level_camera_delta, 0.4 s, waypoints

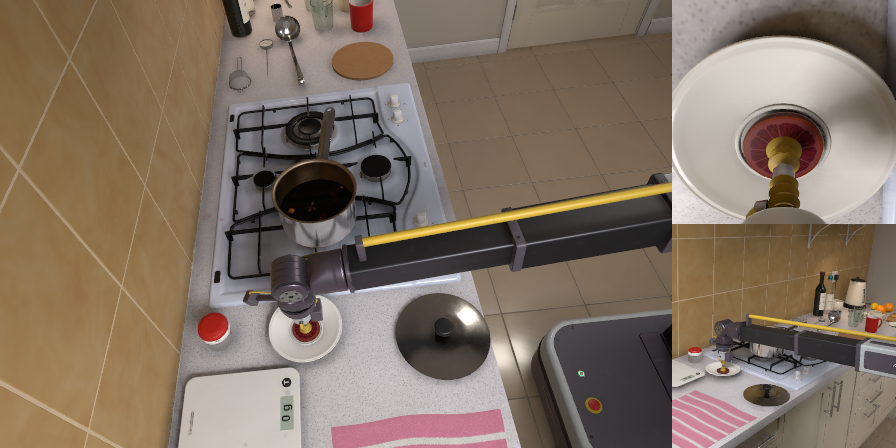R -142 898 431, 0 100 0, -7 0 100, 0. Camera 1810, -7 79 61, 100 9 0

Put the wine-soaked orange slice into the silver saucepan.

R502355523500500500500
